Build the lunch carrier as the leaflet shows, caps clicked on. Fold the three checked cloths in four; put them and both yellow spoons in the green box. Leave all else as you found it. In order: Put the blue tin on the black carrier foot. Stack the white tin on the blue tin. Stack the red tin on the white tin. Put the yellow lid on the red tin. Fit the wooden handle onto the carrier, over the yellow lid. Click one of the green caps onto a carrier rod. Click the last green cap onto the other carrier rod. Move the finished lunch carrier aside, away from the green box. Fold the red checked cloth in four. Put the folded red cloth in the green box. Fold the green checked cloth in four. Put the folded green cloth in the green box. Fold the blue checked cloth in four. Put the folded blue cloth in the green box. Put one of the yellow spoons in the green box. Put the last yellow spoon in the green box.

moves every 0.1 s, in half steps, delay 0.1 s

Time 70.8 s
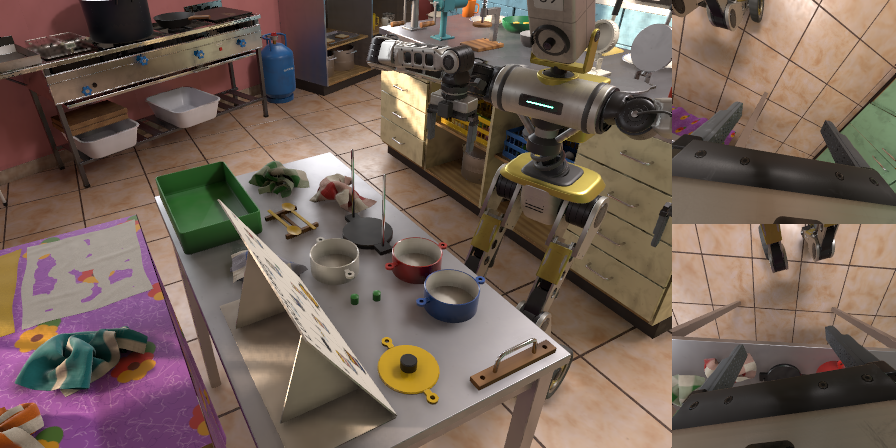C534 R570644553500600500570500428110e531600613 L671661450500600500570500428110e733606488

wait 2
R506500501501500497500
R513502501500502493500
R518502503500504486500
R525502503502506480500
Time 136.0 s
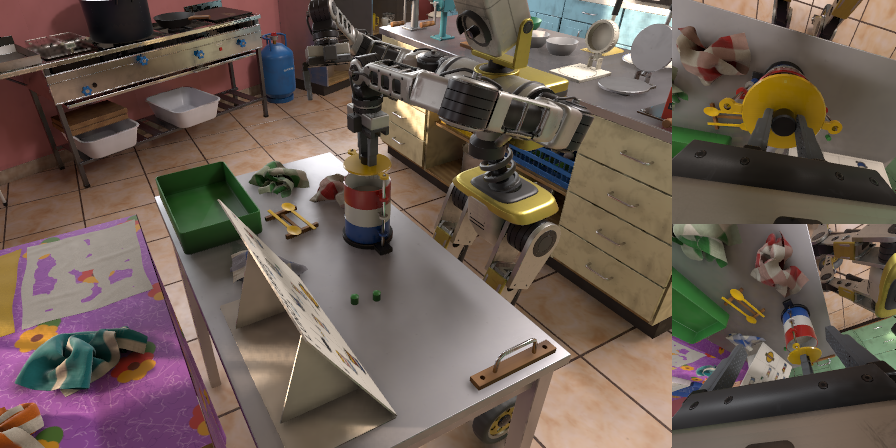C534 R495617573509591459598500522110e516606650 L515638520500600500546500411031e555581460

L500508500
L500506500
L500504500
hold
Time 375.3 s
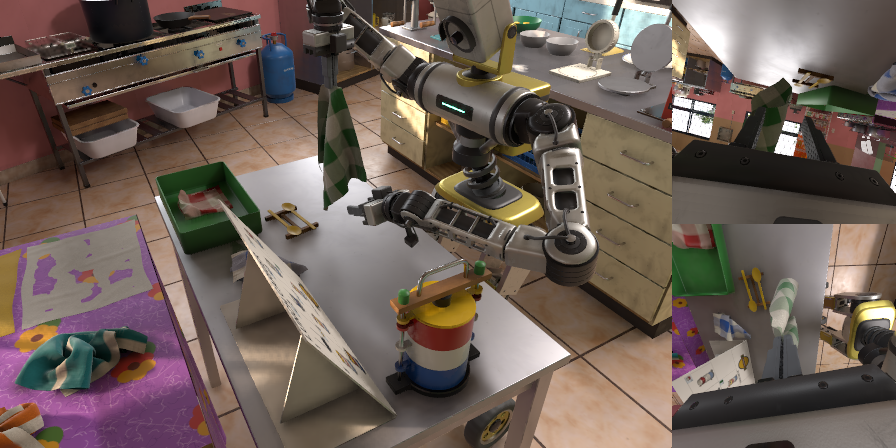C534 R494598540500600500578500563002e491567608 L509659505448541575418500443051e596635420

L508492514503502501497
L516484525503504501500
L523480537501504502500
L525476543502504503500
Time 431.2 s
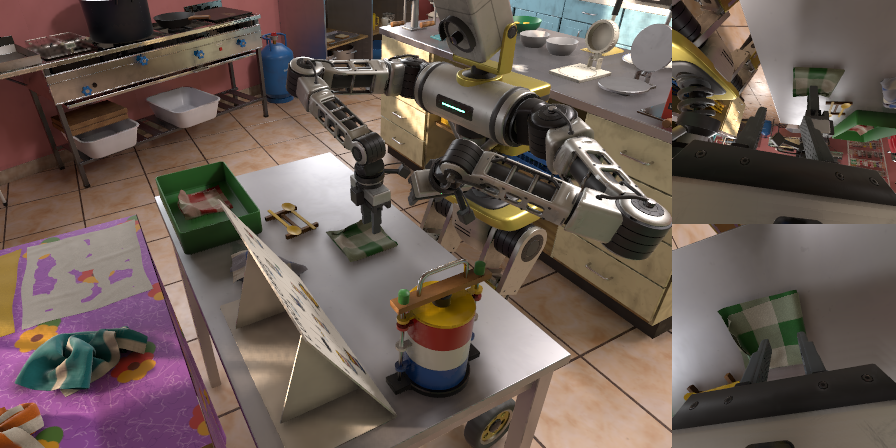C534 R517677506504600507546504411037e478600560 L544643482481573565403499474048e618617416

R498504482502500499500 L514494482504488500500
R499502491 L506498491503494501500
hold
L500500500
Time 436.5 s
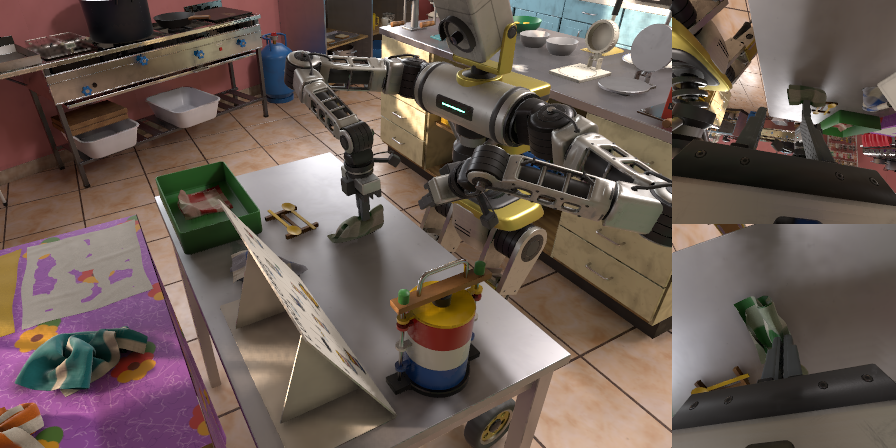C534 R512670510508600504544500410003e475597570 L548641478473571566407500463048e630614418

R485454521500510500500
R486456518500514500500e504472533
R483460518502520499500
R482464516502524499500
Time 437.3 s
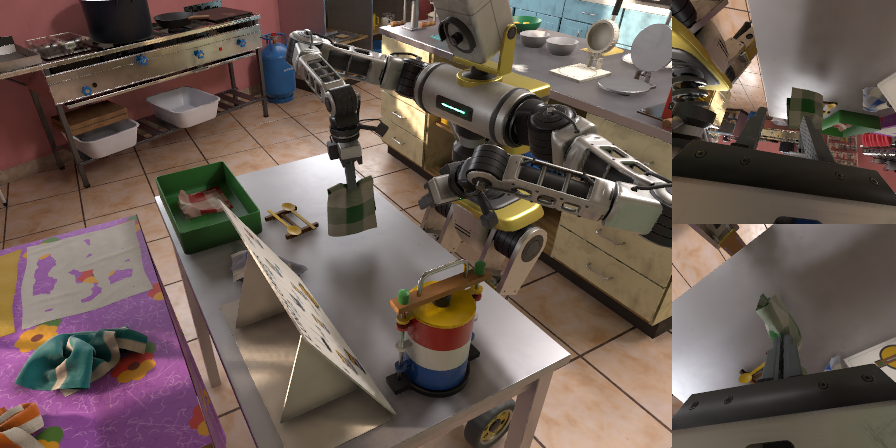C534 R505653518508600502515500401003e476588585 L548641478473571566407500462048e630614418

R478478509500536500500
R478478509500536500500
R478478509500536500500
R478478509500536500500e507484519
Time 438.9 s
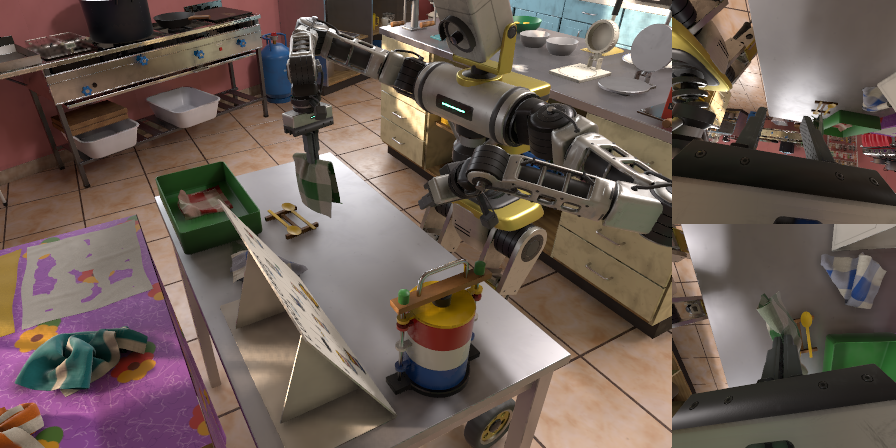C534 R481639525505600493419500441003e480583600 L548641478473571566407500462048e630614418

R467492504500534500500
R467494504498536501500
R467494504498536501500
R467494504500536500500
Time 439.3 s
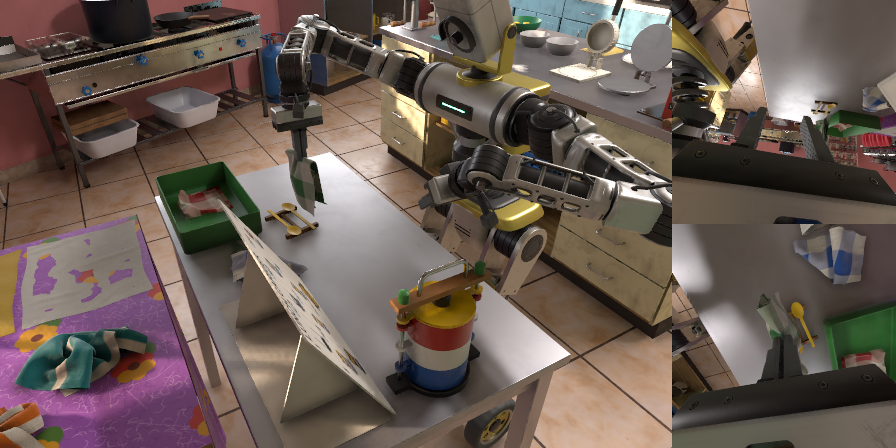C534 R474638526503600492406500465003e481583602 L548641478473571566407500462048e630614418

R465494505500536500500
R465494505500536500500
R464494503500536500500
R462496503501536502500e503490493
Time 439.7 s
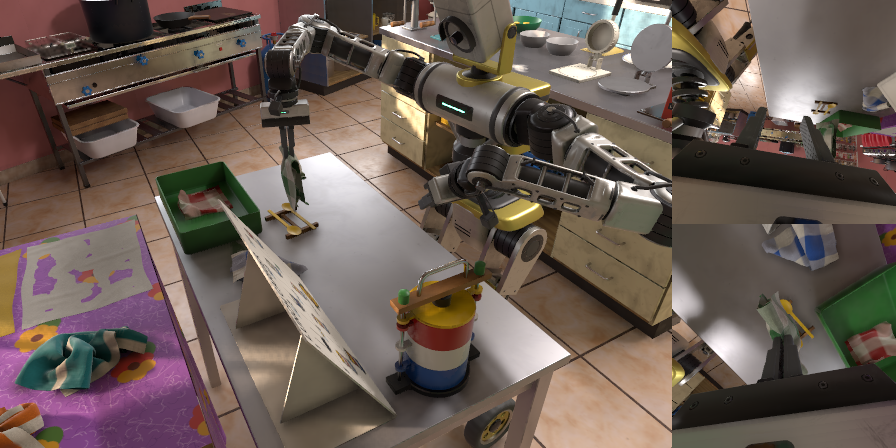C534 R467636527501600491400500492003e481583602 L548641478473571566407500462048e630614418

R459498502501534502500
R457498503500534500500
R454500505500536500500
R453502504500536500500
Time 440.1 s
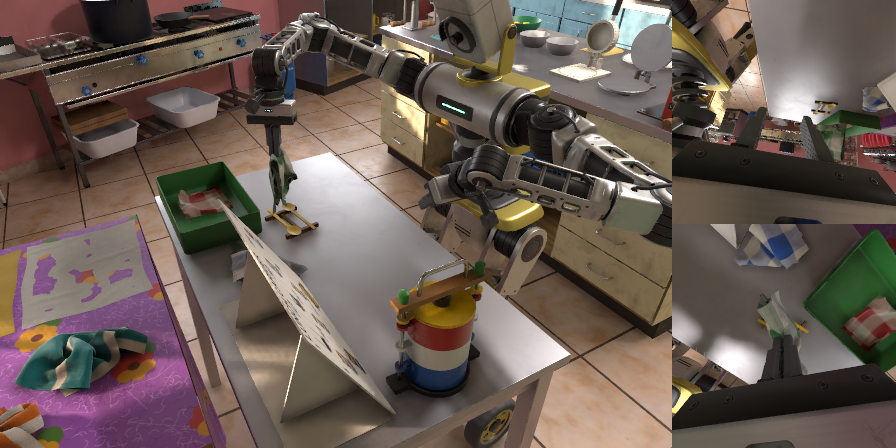C534 R458635527498600492402500518003e481581601 L548641478473571566407500462048e630614418

R453502504500536500500
R453502504498536501500
R451502505499536503500
R450502503501536502500
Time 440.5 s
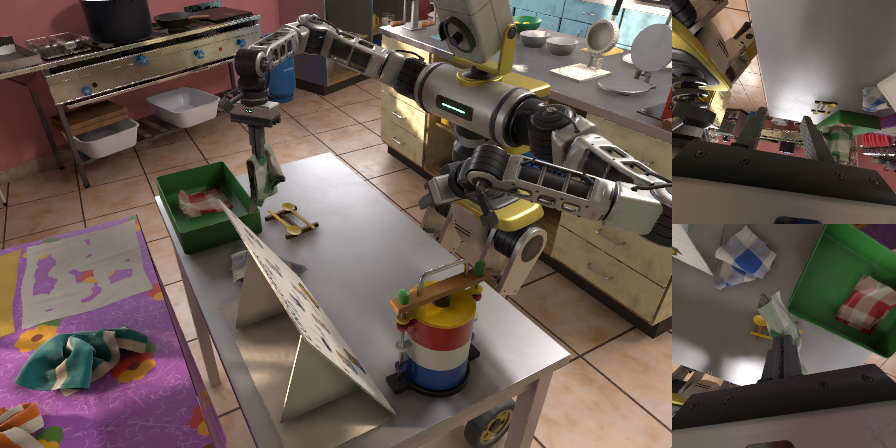C534 R447636528496600492411500545003e480582598 L548641478473571566407500462048e630614418

R452502502500534500500
R453502504500534500500
R453502504500534500500
R454504502501534502500
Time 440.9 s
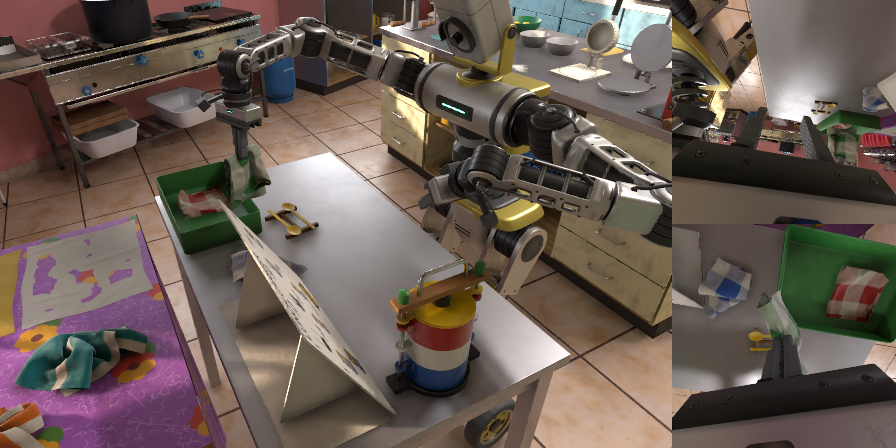C534 R437636529494600494426500567003e479583593 L548641478473571566407500462048e630614418

R455510500499530503500
R455516500498526501500
R458520500500522500500
R464522499501518502500
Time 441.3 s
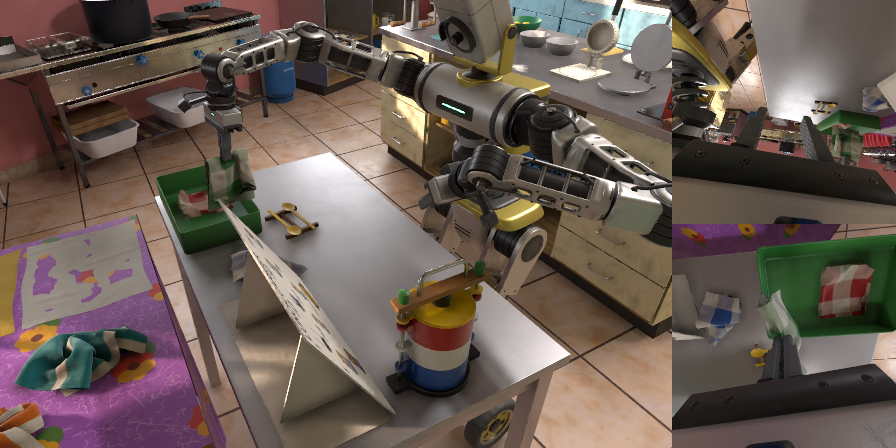C534 R427638530493600495443500582003e478585587 L548641478473571566407500462048e630614418

R470520497501514502500
R476518499500510500500
R483514499500508500500
R489508497
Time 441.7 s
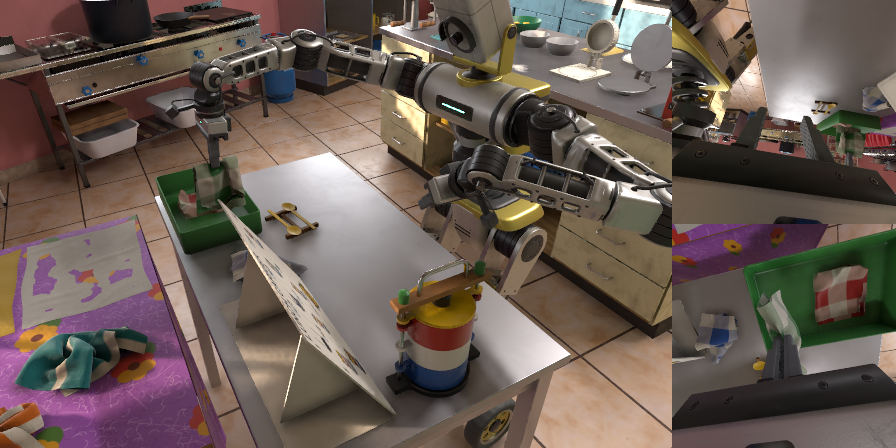C534 R420643530492600496452499588003e476588581 L548641478473571566407500462048e630614418

R494504499498502501500
hold
hold
hold
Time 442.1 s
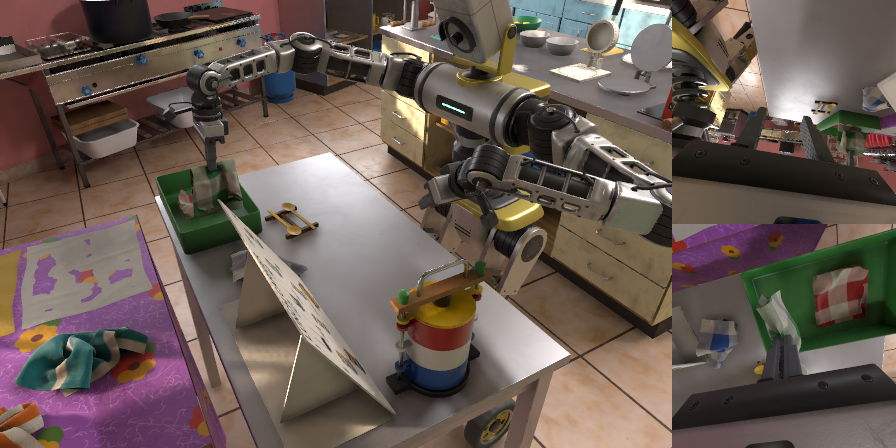C534 R418644529492600496454500589003e476589580 L548641478473571566407500462048e630614418

hold
R501506497
R502514496
R503524493
R504532491e496506490
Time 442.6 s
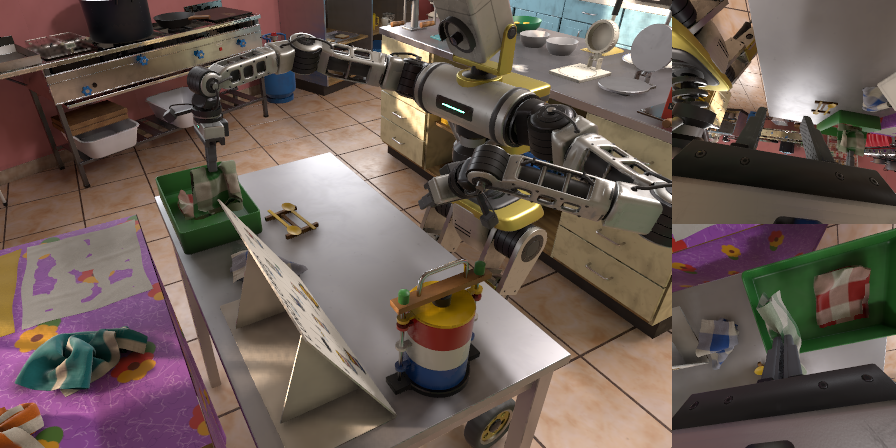C534 R419646529492600496454500589003e476590580 L548641478473571566407500462048e630614418

R505534485
R507530481
R511524479
R511518479500502500500
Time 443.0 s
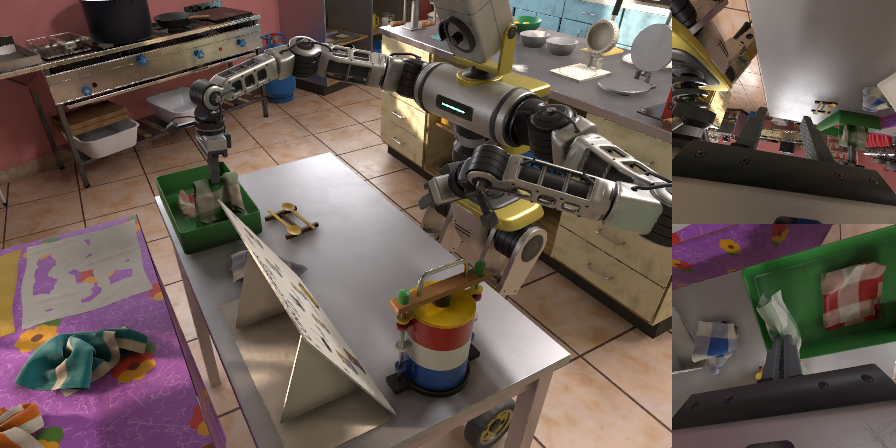C534 R420652526492600496454500589003e476592578 L548641478473571566407500462048e630614418

R508518483
R505520490499500498500
R498520501496500498500
R493518511493500497500
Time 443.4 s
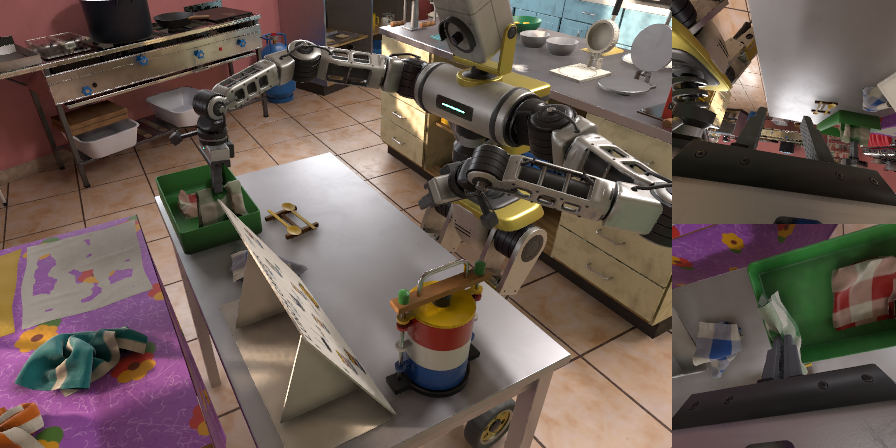C534 R421657522492600496455500589003e475593576 L548641478473571566407500462048e630614418

R489518521493500497500
R487518525492500495500
R487516525492500495500
R487514525492500495500
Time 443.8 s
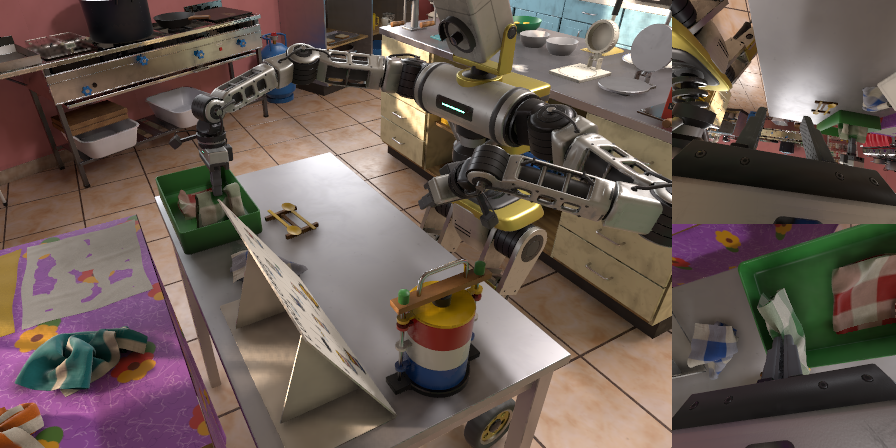C534 R419661526495599491455506589003e475596580 L548641478473571566407500463048e630614418

R487516525492500498500
R487516525492500498500
R489518524493500497500
R488518522493500497500
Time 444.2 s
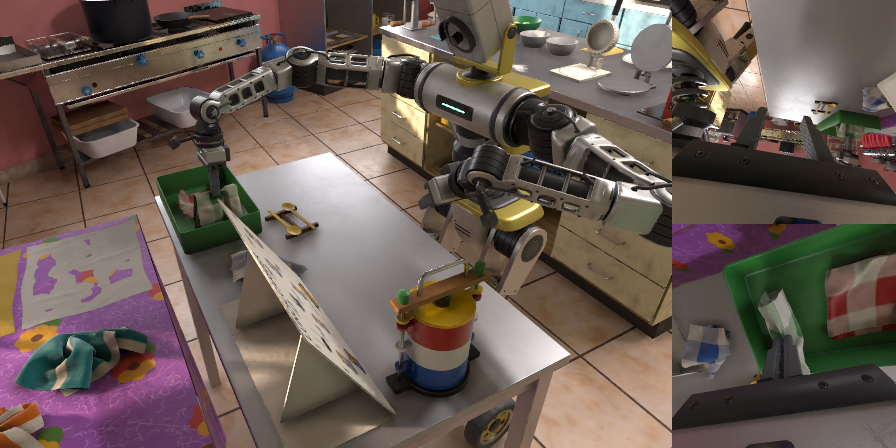C534 R417664532497599485455512588003e474599584 L548641478473571566407500462048e630614418

R486518523492502498500
R487520525492502498500
R489520524492500498500
R489522521494500499500
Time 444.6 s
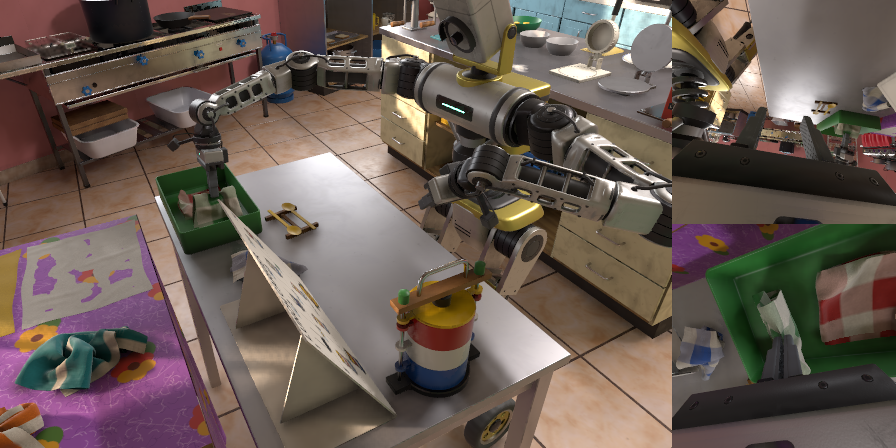C534 R414668537499598479456518588003e474603588 L548641478473571566407500462048e630614418

R489522521494500499500
R489522521494500499500
R489524521494500499500
R488524519493500497500
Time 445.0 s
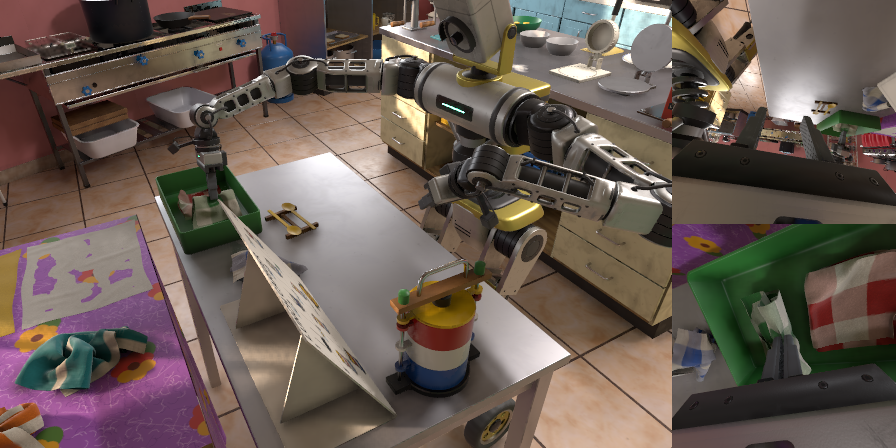C534 R412673541500597475456523587003e474607589 L548641478473571566407500462048e630614418

R490524518493502497500
R492524514494500499500
R492522514494500499500
R494520513494500499500
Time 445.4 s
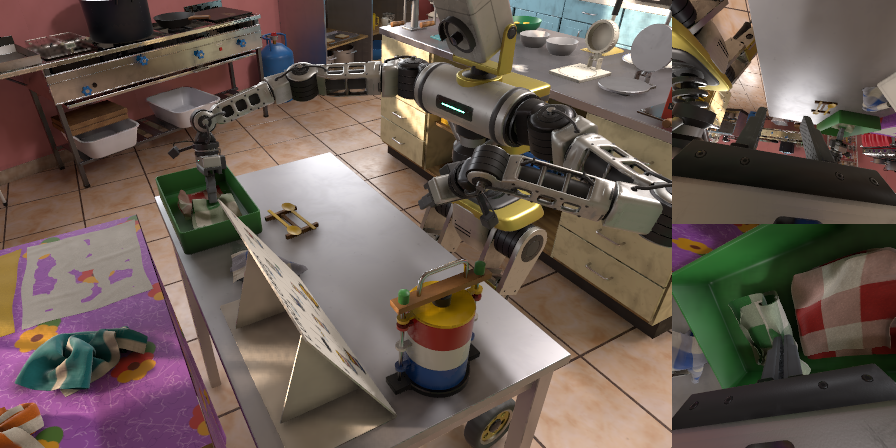C534 R410678545502596470456527586003e474611589 L548641478473571566407500462048e630614418

R496516509496500498500
R496510505
R499506503
hold
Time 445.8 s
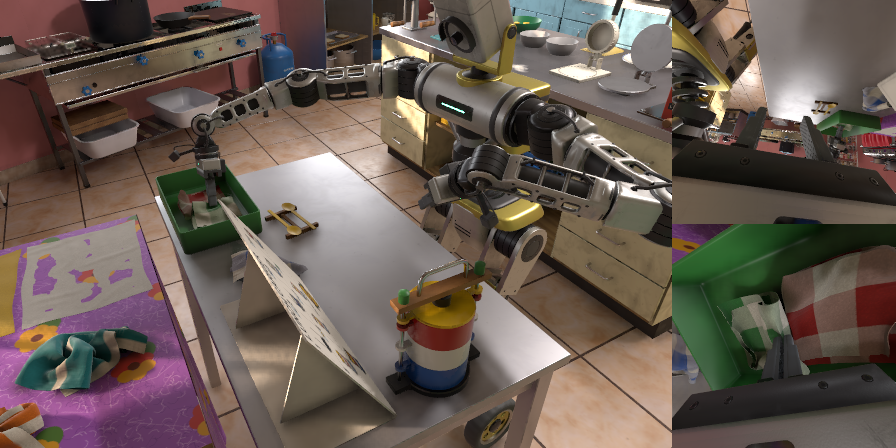C534 R409682547503595468457530585003e474615588 L548641478473571566407500462048e630614418

R498500501
hold
hold
hold
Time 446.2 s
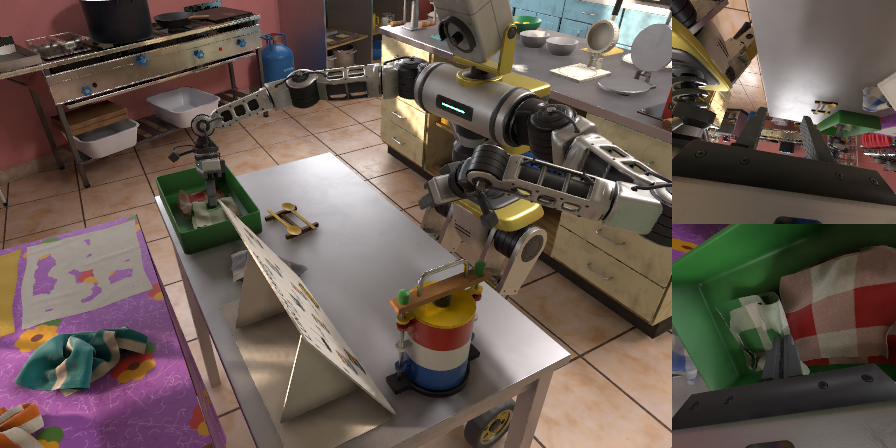C534 R408682548503595468457530585003e474615587 L548641478473571566407500462048e630614418

R499500503498500501500
R495502508
R491502515497502502500
R490502518498502504506
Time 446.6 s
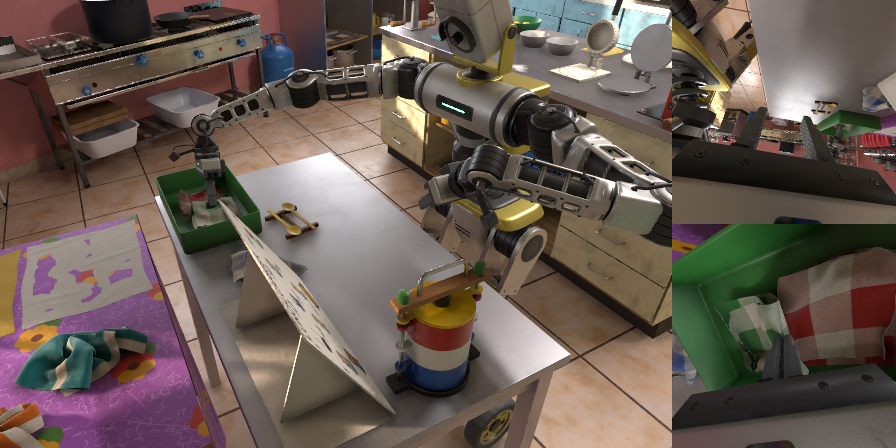C534 R408683549502594467457531585003e474615588 L548641478473571566407500463048e630614418

R493502516
R496500509502500503509
R498500504
R498498504505500504504
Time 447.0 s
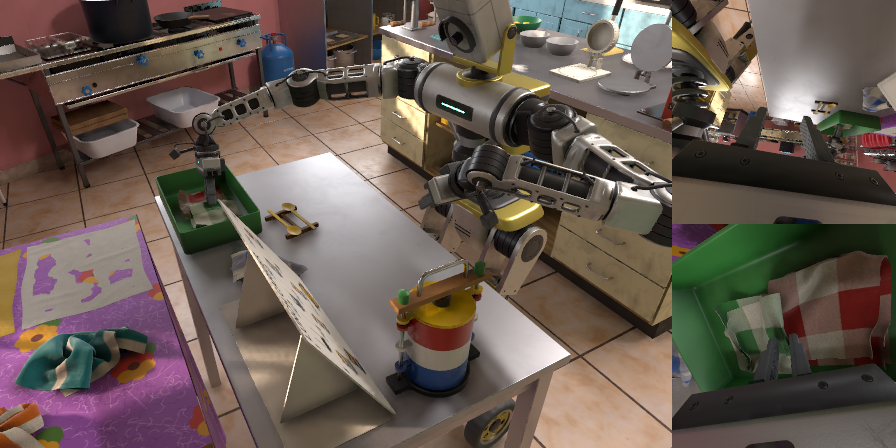C534 R407683552500594467456530585016e474615590 L548641478473571566407500463048e630614418

R495492510510500505500
R493480516514502508500
R498466515517500508500
R504454510518500506506
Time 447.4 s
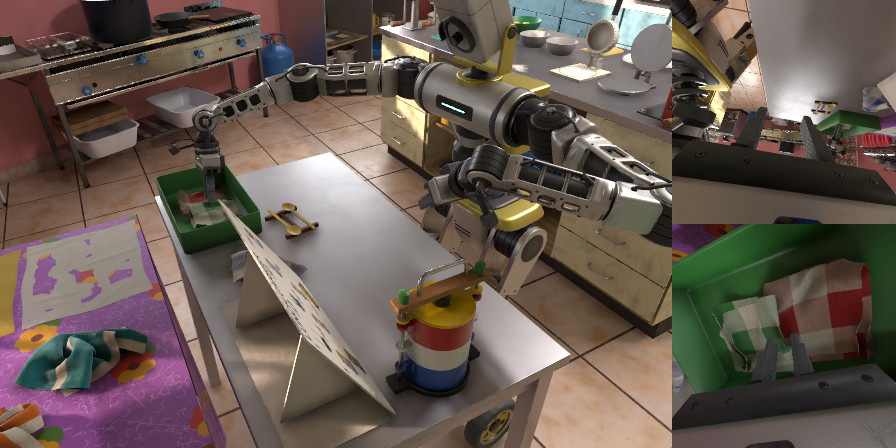C534 R406680554495597475456520587020e474612592 L548641478473571566407500463048e630614418

R512446500515500502500
R518444491514498500500
R527448483514496500500e504456502
R535454476513496499505e502458496
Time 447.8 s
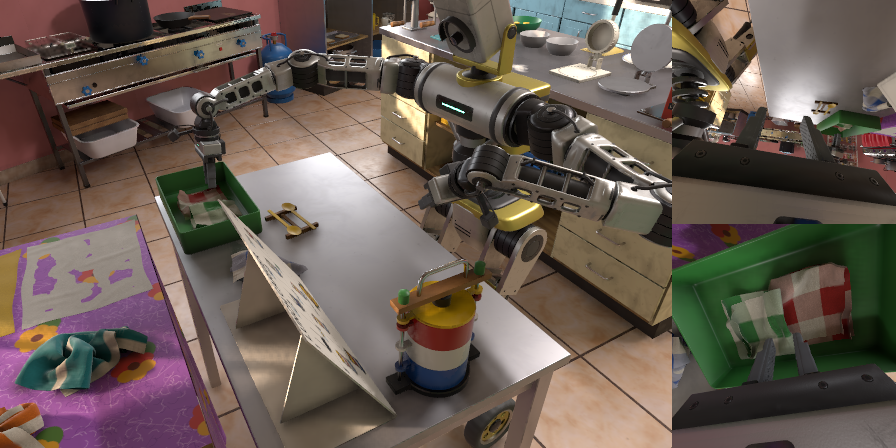C534 R408668553493599486455509589026e475604595 L548641478473571566407500463048e630614418

R539458471512496497500
R539460471512496497500
R531468478508498497500
R522480486506498499500
